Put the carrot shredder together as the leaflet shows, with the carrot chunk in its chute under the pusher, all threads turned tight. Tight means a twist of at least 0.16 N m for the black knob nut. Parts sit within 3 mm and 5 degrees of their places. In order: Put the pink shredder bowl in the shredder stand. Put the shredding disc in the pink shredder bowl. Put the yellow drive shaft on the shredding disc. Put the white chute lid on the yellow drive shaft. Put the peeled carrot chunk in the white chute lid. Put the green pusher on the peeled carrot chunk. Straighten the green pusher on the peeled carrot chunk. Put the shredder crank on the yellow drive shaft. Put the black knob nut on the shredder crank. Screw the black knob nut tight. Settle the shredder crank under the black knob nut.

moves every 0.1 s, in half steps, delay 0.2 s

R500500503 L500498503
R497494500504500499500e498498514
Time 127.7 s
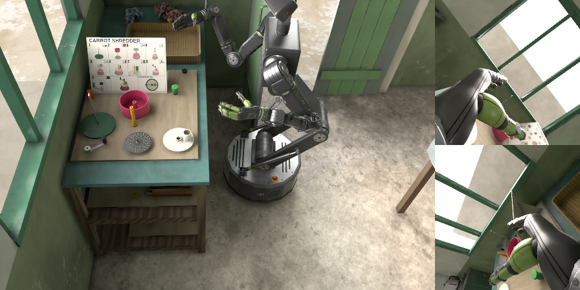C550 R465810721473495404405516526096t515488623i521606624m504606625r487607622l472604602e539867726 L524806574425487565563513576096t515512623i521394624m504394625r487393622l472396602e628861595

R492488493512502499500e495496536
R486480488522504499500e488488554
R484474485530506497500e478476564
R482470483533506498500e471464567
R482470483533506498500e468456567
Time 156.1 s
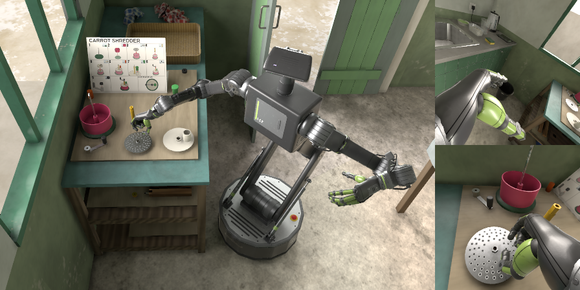C550 R414878583481591464412500547011t517528607i517566607m506543574r490540566l479539560e494857643 L619798458430550550558500582096t515512623i521394624m504394625r487393622l472396602e686831500

R494532485
R496524491
R496510495
hold
R497500500
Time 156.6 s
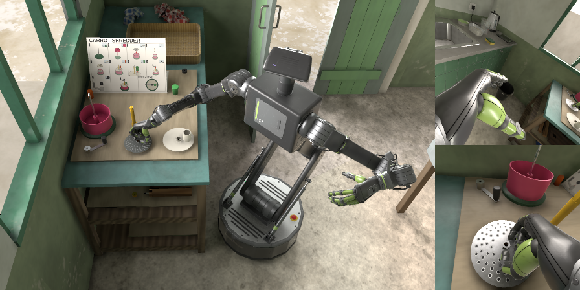C550 R412887579481591464412500547011t517528607i517566607m506543574r490540566l479539560e494860640 L619798458430550550558500582096t515512623i521394624m504394625r487393622l472396602e686831500

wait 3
R500500500
R500502500
hold
R499502498
hold
hold
Rt500505500i500495501
hold
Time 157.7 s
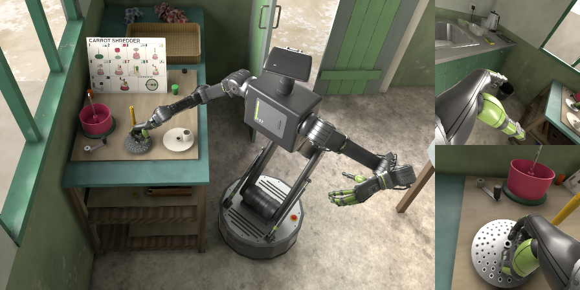C550 R412887579480591464412500547011t517528606i517566607m506543574r490540566l479539560e495860640 L619798458430550550558500581096t515512623i521394624m504394625r487393622l472396602e686831500

Ri501495500
hold
Rt500501500i500500499
Rt500498499i500498499l500500499
Rt500500498i500495498m500500498r500501498l500500498
Rt500503498i501493497m500500497r500500497l501500497
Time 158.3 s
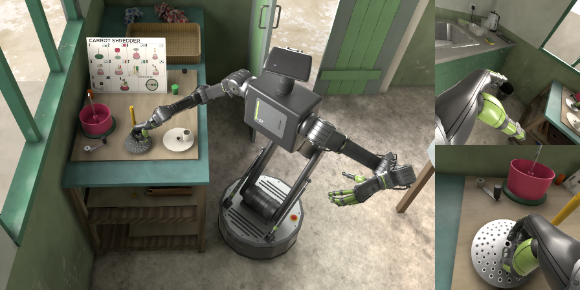C550 R412887579480591464412500547005t518533606i518562608m506543574r490540566l479539560e495860640 L619798458430550550558500582096t515512623i521394624m504394625r487393622l472396602e686831500

Rm500500497r500500497
Rt501504499m500500497r500500497l501501497
Rt500502499i500497499m500500497r500500497
Rm500500497r500500497l500500498
Rt500501499m500500497r500501498l500500498
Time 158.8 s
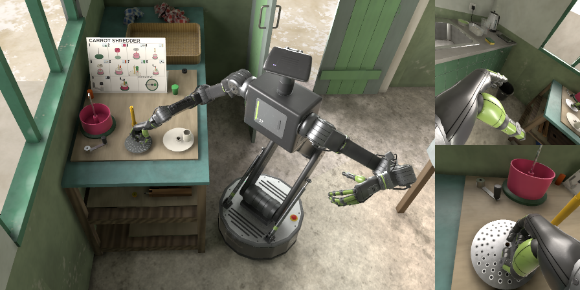C550 R412887579480591464412500547004t518533606i518560607m506543569r490540561l479540555e495860640 L619798458430550550558500582096t515512623i521394624m504394625r487393622l472396602e686831500

Rm500501498l500501499
hold
R497502500
hold
R497502500
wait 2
R497484500t500503499i501496499r499501499l500500499
R496466501i501495498m500500498
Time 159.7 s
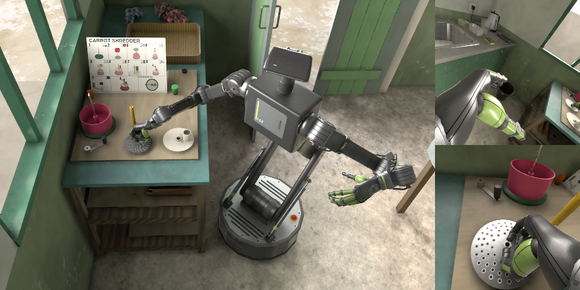C550 R412887579480591464412499547004t518533606i518560607m506544566r490541559l479541554e495860640 L619798458430550550558500582096t515512623i521394624m504394625r487393622l472396602e686831500

R488444504i501496498r500501498l500500499
R482430509t500501499i500497498m500500499r500501499
R474416512t500502499
R468408514i501496498e457456503
R464406515t500503498i501495497e456452501
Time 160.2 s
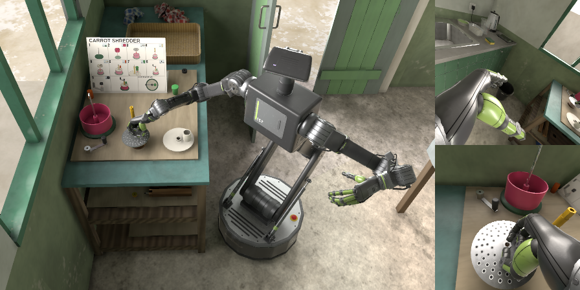C550 R409872581480591464412500547004t518533606i518560608m506544565r490542558l478541553e488855640 L619798458430550550558500582096t515512623i521394624m504394625r487393622l472396602e686831500

R460406517t500504498i501494497m500501499r500500499l500501499e456450498
R456410521m500501498e459448496
R449414526t500505498r500501498e461446494
R442420529l500500499e462446493
R435428534e466446491
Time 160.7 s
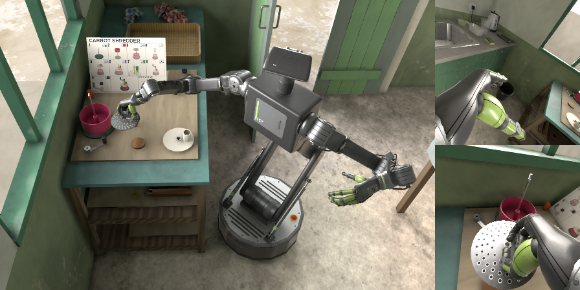C550 R397847586480591464412500547004t518533606i518560608m506545563r490543557l478542552e477841639 L619798458430550550558500582096t515512623i521394624m504394625r487393622l472396602e686831500

R429436539
R423444541
R419454541500498503500
R417460543
R419474541
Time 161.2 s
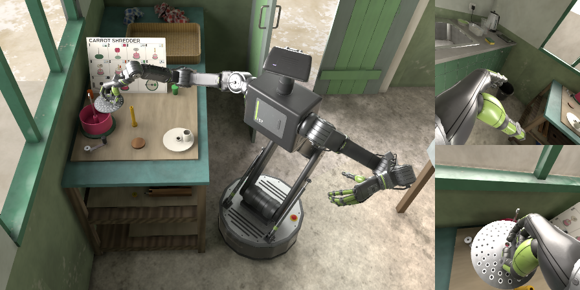C550 R378831597481591463411500546004t518533606i518560608m506545563r490543556l478542551e467827634 L619798458430550550558500582096t515512623i521394624m504394625r487393622l472396602e686831500

R422488539
R434500529
R448504521
R465504514
R480502507
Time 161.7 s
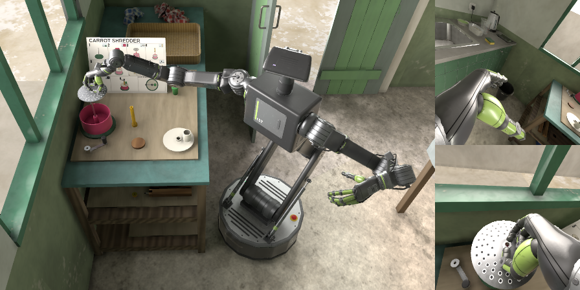C550 R359829607481591463411500546004t517533606i518560608m506545563r490543556l478542551e460815622 L619798458430550550558500582096t515512623i521394624m504394625r487393622l472396602e686831500

R491502502
hold
hold
hold
hold
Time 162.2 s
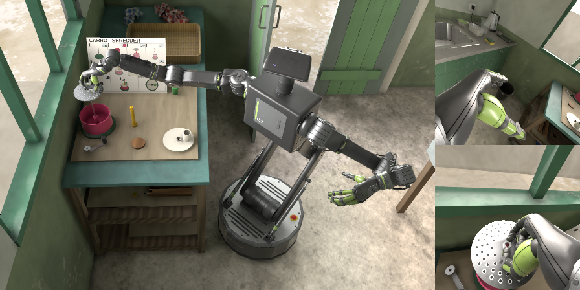C550 R357830609480591463411499546004t517533606i518560608m506545563r490543556l478542551e459813619 L619798458430550550558500582096t515512623i521394624m504394625r487393622l472396602e686831500

hold
R503494498
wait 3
R500500500
R500504500498500501500
R500508500497500502500
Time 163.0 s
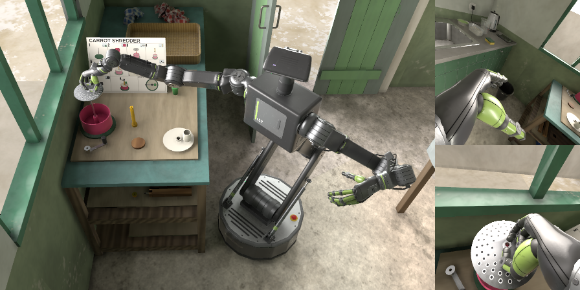C550 R357829608480591464411499546004t517533606i518560608m506545563r490543556l478542551e459813619 L619798458430550550558500582096t515512623i521394624m504394625r487393622l472396602e686831500

R498508501
R498508501500500503500
R500508500500500503500
R501508502
R502506499
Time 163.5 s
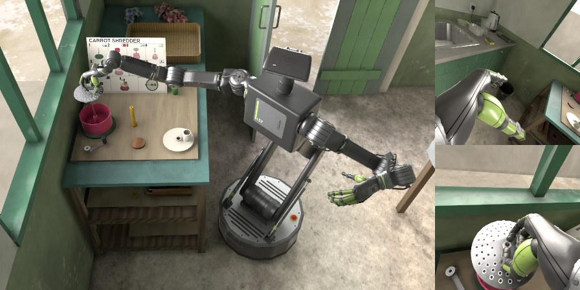C550 R356832609478590462411498546004t517533606i518560608m506545563r490543556l478542551e460816621 L619798458430550550558500582096t515512623i521394624m504394625r487393622l472396602e686831500

R502508499
R502508499
R500506500
R500502500
hold
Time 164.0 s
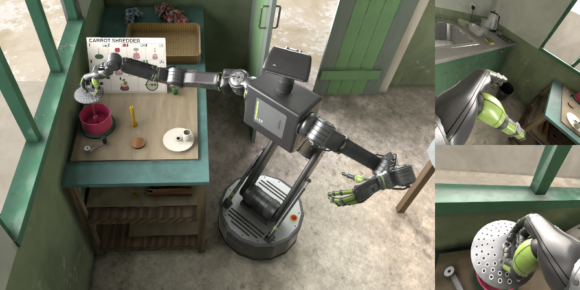C550 R356835609478590462411498547004t517533606i518560608m506545563r490543556l478542551e461818622 L619798458430550550558500582096t515512623i521394624m504394625r487393622l472396602e686831500

hold
R502514499
R502534499
R502552499500502500500
R502562499
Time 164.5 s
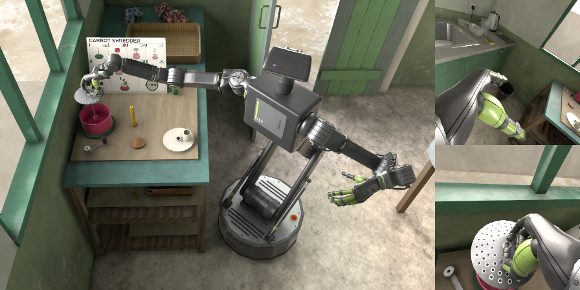C550 R356837609478590462411498547004t518533606i518560608m506545563r490543556l478542551e461820622 L619798458430550550558500582096t515512623i521394624m504394625r487393622l472396602e686831500

R502568499
R500568500
R500568500
R500568497
R500564497
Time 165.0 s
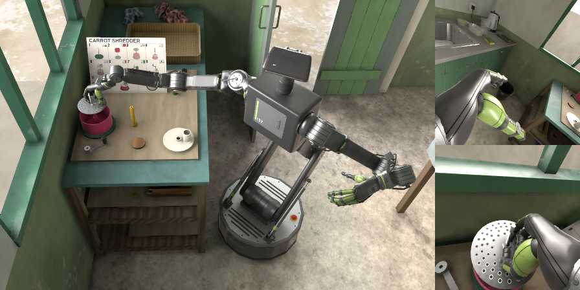C550 R356855609478590462412498547004t517533606i518560608m506545563r490543556l478542551e464828624 L619798458430550550558500582096t515512623i521394624m504394625r487393622l472396602e686831500

R500556500
R500542500
R502528499
R502512499
hold
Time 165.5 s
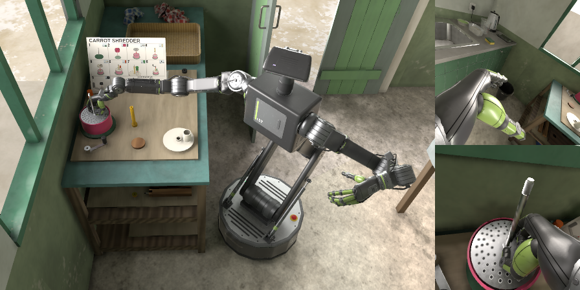C550 R356871609478590462412498547004t517533606i518560608m506545563r490543556l478542551e465833622 L619798458430550550558500582096t515512623i521394624m504394625r487393622l472396602e686831500

hold
hold
Rt501502499i501496498
R500498500498500501500t500499500i500499500
Rt500498501i500502500
R500498500502500499500t499496501i499505500
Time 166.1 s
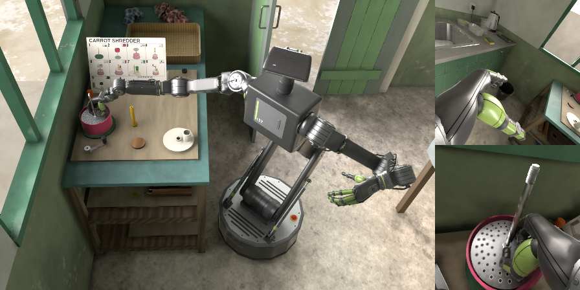C550 R356872609478590462412498547004t518533606i518560608m506545563r490543556l478542551e465833622 L619798458430550550558500581096t515512623i521394624m504394625r487393622l472396602e686831500

R500498500502500499500t499493500i499509499m500499503r500499502l500500501
R502494499t499493501i499507500m500499507r500496504l500500503
R506476508t500497501i500503500m500498507r500499505l501499504
R512456519t500500499m500500506r500499503l501498506
R514446525m500500504r500501504
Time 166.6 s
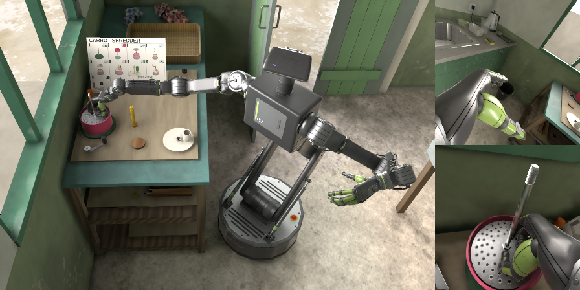C550 R357871609478590462412498547016t517525607i517569608m506544568r490540559l478542553e465833623 L619798458430550550558500582096t515512623i521394624m504394625r487393622l472396602e686831500

R513448520m500500503l501499503e505484534
R508466511m500500502r500500503
Rr500500502l500500501
hold
Rr500499501
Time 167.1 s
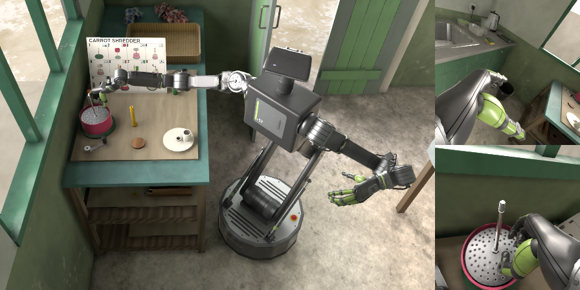C550 R359860613478590462412498547015t517526606i517568608m506543574r490541564l479539559e467830630 L619798458430550550558500582096t515512623i521394624m504394625r487393622l472396602e686831500

Rr500499501
hold
Rt500500502i499501502
Rt501494509i498508510
Rt501482516i497522516
Rt501472515i499529512
Rt499472508i500523505
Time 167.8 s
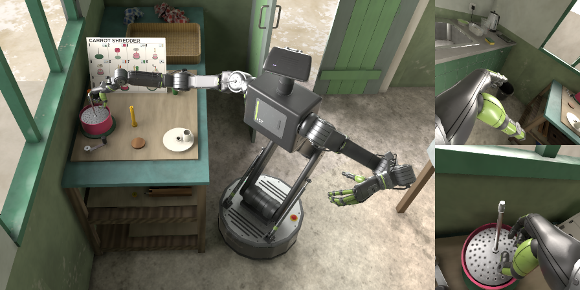C550 R359860613478590462412498547022t517522613i515575616m506544574r490540566l478539559e467830630 L619798458430550550558500581096t515512623i521394624m504394625r487393622l472396602e686831500

Rt498481500
Rt498491498i501506499
Rt498496499
hold
hold
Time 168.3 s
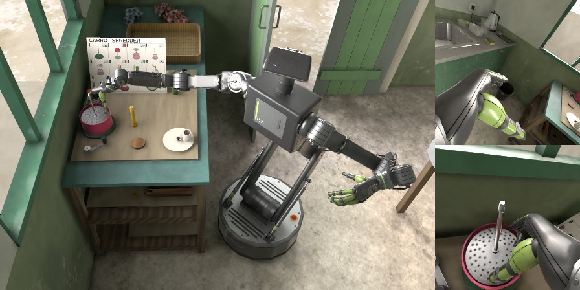C550 R359860613478590462412498547070t516489623i515605624m506544574r490540566l478539559e467830630 L619798458430550550558500581096t515512623i521394624m504394625r487393622l472396602e686831500

R512478509500502500500t500517502i500489502
R523458518500506500500t500512502
R543452520497512502500t500513500i499487500
R559458515494516502500t500509499i500489499
R572470506492522503500t500509500i500489500e545526556
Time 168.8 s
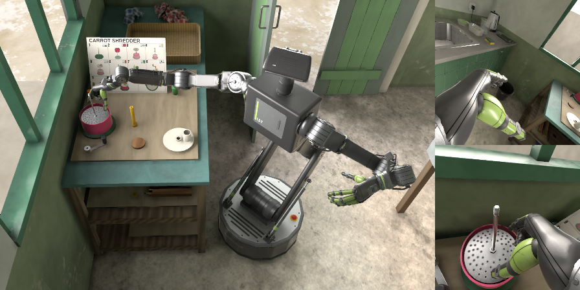C550 R362854616476590463414498550054t515500625i516595626m506544574r490540566l478539559e470830638 L619798458430550550558500582096t515512623i521394624m504394625r487393622l472396602e686831500

R581480501491528504500t500513500i500487500e549548538
R592490503489532506500t500512500i500487500
R601490504489532506500t500509500i500495500
R604498505491532504500t500501500i500496500
R605504503492532506500t500502500
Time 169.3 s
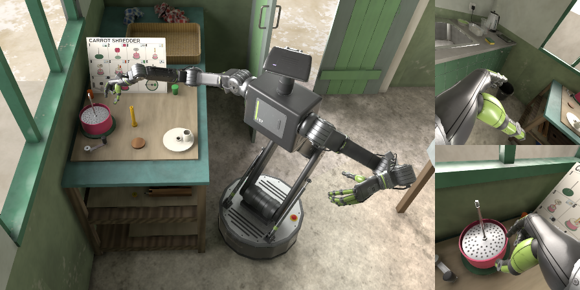C550 R384848617462585463428498570026t515518625i515575625m506544574r490540566l478539559e484842648 L619798458430550550558500582096t515512623i521394624m504394625r487393622l472396602e686831500

R601518501492526506500t500500499
R590530500495520504500t500506499i500494499m500500499r500500499l501500499
R570532500497514502500t500502500i500498500m500500501r500500501l501500500e552538503
R546526498498510501500t500506499i500495499m500500499r500500499l500500499
R522516499t500499500i500502500m500500501r500500501l500500501
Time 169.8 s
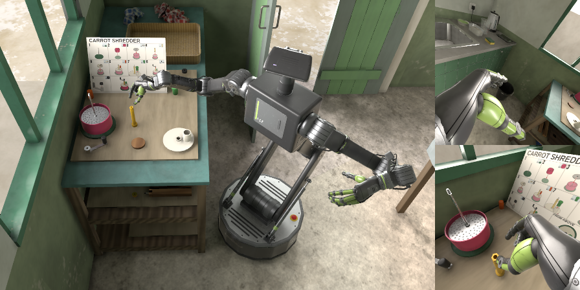C550 R410851618448580469447499585020t515522624i515570625m506543574r490540565l479539559e500857648 L619798458430550550558500581096t515512623i521394624m504394625r487393622l472396602e686831500

hold
hold
hold
hold
hold
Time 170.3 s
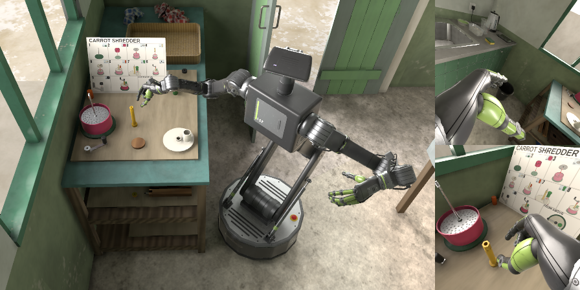C550 R414853618447579470449499586021t515522624i515571625m506543575r490540566l479539560e503859648 L619798458430550550558500581096t515512623i521394624m504394625r487393622l472396602e686831500

hold
R496502498
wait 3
R490512493
R480526487
R474536482
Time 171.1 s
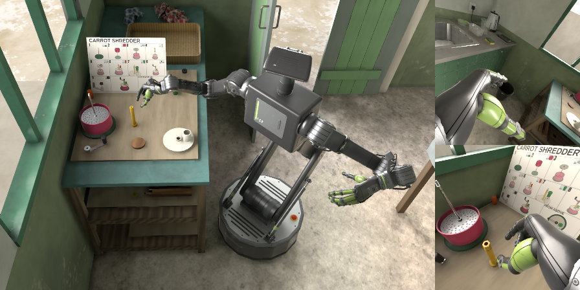C550 R414854617447579470449499586021t515522624i515571625m506543575r490540566l479539560e502859648 L619798458430550550558500582096t515512623i521394624m504394625r487393622l472396602e686831500

R471540482
R472540483
R475536484e497504492
R480526487e496500495
R486518491
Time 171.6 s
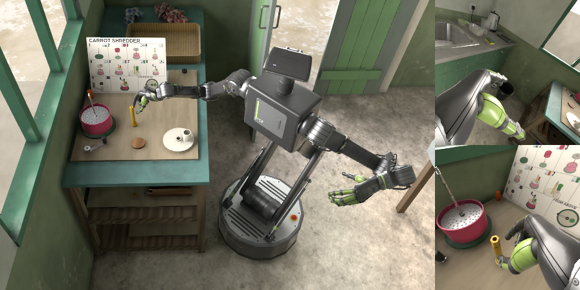C550 R407864613447580470449499586021t515522624i515571625m506543575r490540566l479539560e501861645 L619798458430550550558500582096t515512623i521394624m504394625r487393622l472396602e686831500

R494510495
hold
hold
hold
hold
Rt500511501i500490501
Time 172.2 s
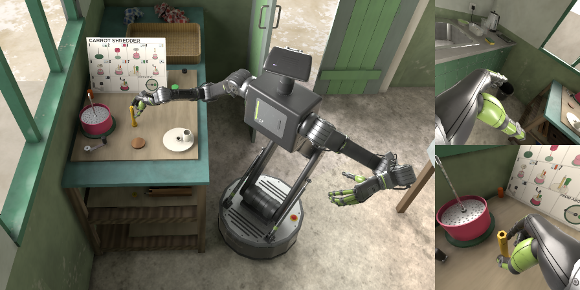C550 R405867612447579470449499586021t515522624i515571625m506543575r490540566l479539560e500861644 L619798458430550550558500582096t515512623i521394624m504394625r487393622l472396602e686831500

hold
Rt500512500i501488500
Rt500505498i500494498m500500499r500500499
Rt501510496i502489496m500500497r500500497l500500498
Rt502516494i503484494
Rt502517495i503484495m500500497r500500497l501500497
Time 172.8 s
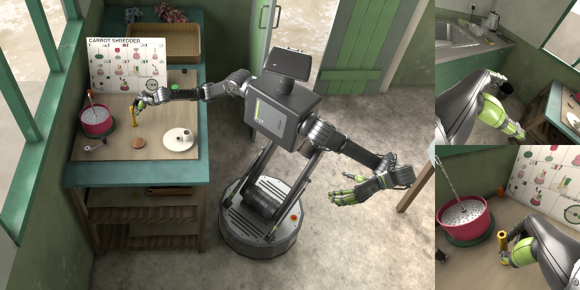C550 R405867612447579470449499586005t515532624i515561625m506544574r490540566l479539560e501861644 L619798458430550550558500582096t515512623i521394624m504394625r487393622l472396602e686831500

Rm500500497r500500497
Rm500500497r500500497l501501498
Ri502484494m500500497r500500497l500500498
Rm500500497r500500497l500500498
R497490500
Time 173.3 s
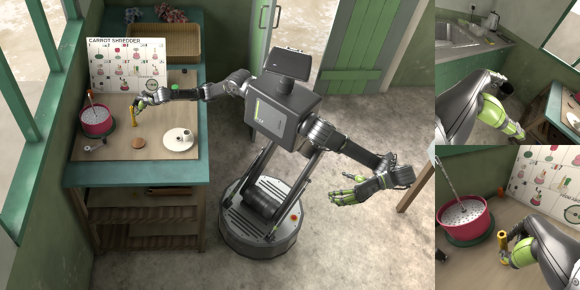C550 R405867612447579470449499586003t515534624i517560626m507544568r490540560l479540555e501861644 L619798458430550550558500582096t515512623i521394624m504394625r487393622l472396602e686831500

R497474500m500500497r500501498l500501498
R499454498
R499436498e471478504
R493420498t503516495m500501498r499501499l500501498e458466504
R485408494e446456498
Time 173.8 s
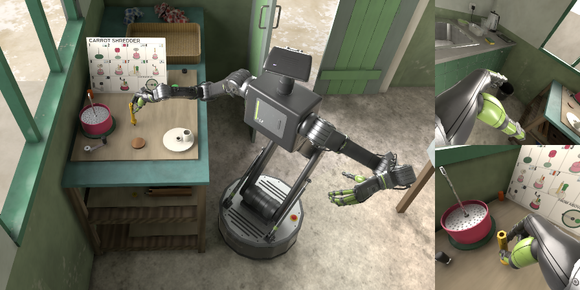C550 R404858612447579470449499586003t515534624i517560626m507544565r491541558l479541553e496858644 L619798458430550550558500582096t515512623i521394624m504394625r487393622l472396602e686831500

R474404489e438446494
R466406485500498500500r500501499e436436491
R457408483e437428490
R451412482e439422486
R448416484e446418488
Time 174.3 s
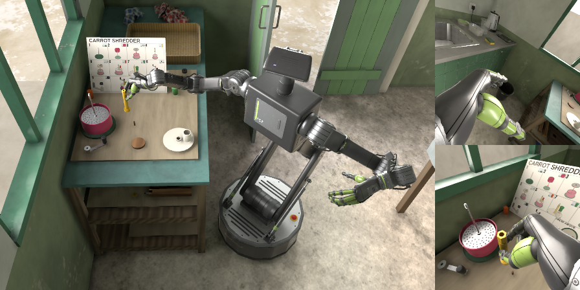C550 R397833609447579469449499586003t515534624i517560626m507545563r490542556l478542551e480842643 L619798458430550550558500582096t515512623i521394624m504394625r487393622l472396602e686831500

R442422489
R433432498
R424448505
R416460508
R409466509
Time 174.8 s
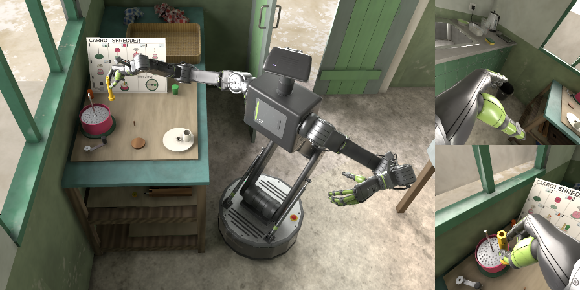C550 R380814608448580470449499586003t515534624i517560626m507545563r490542556l478542551e468823637 L619798458430550550558500582096t515512623i521394624m504394625r487393622l472396602e686831500

R416472501t504515495r500501499
R431478495
R447482493500500503500
R464486492
R480492493
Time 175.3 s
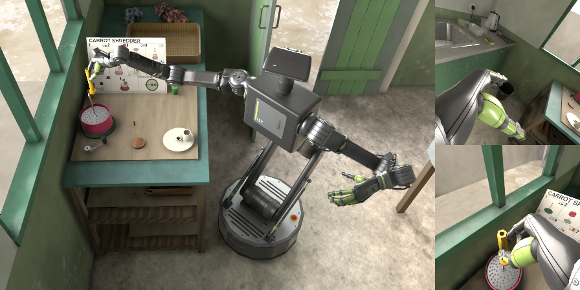C550 R360808610448580469449500586004t517534624i517560626m507545563r490543556l478542551e459813620 L619798458430550550558500582096t515512623i521394624m504394625r487393622l472396602e686831500

hold
hold
hold
hold
hold
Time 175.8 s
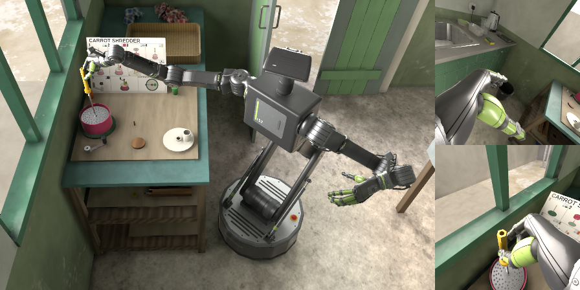C550 R358807609447579469449500586004t517534624i517560626m507545563r490543556l478542551e459811617 L619798458430550550558500582096t515512623i521394624m504394625r487393622l472396602e686831500

hold
R502498499
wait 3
R501502502
R503506500502502499500
R502508499503504500500
R500508497503504500500
R502508499503504500500
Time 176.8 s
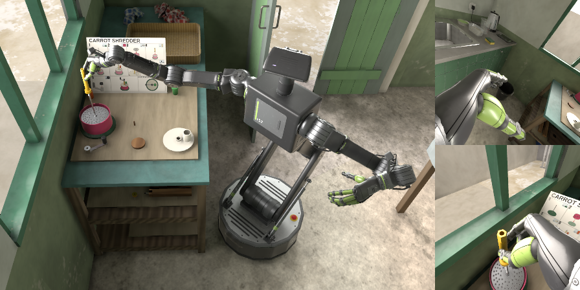C550 R358808609447580470450499586004t517534624i517560626m507545563r490543556l478542551e459812618 L619798458430550550558500581096t515512623i521394624m504394625r487393622l472396602e686831500

R502508499
R500508500502502499500
R500508500502504499500
R502510499
R502510499
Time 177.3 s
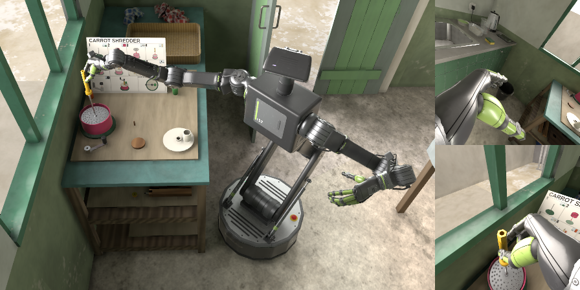C550 R358811609447580473452497588004t517534624i517560626m507545563r490543556l478542551e459813617 L619798458430550550558500581096t515512623i521394624m504394625r487393622l472396602e686831500

R501508502
R500508500
R500508500
R502508499
R502504499
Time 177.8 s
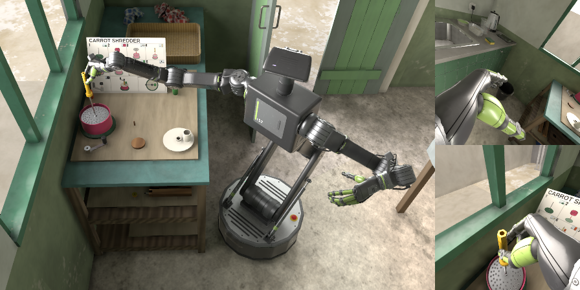C550 R358814609446580474453497588004t517534624i517560626m507545563r490543556l478542551e459815618 L619798458430550550558500581096t515512623i521394624m504394625r487393622l472396602e686831500

hold
hold
R499514498502506499500
R499530498502512499500
R499546496500510500500
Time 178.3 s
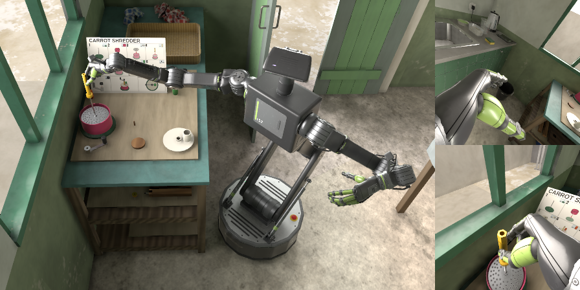C550 R358815609446580475454497589004t517534624i517560626m507545563r490543556l478542551e459816618 L619798458430550550558500582096t515512623i521394624m504394625r487393622l472396602e686831500

R499558498500506500500
R500564500
R500564500500502500500
R500560500
R502552499e509518516
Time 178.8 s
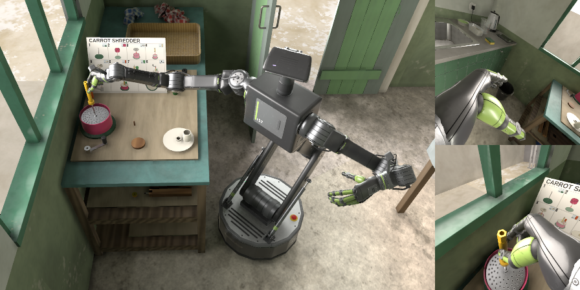C550 R358830609445581479459497591004t517534624i517560626m507545563r490543556l478542551e461824620 L619798458430550550558500582096t515512623i521394624m504394625r487393622l472396602e686831500

R502540499
R500526500
R500514500
R500502500
Rt501515495
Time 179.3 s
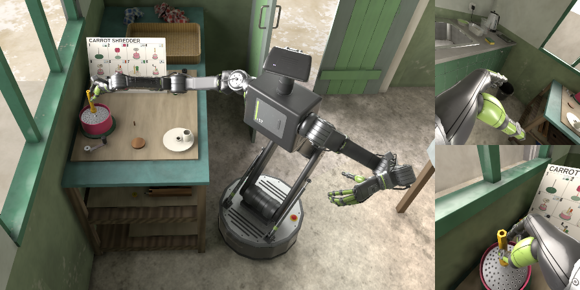C550 R358841609445581479460497592004t517534624i517560626m507545563r490543556l478542551e463827622 L619798458430550550558500582096t515512623i521394624m504394625r487393622l472396602e686831500

hold
hold
R500502500
R503506500
R503508500
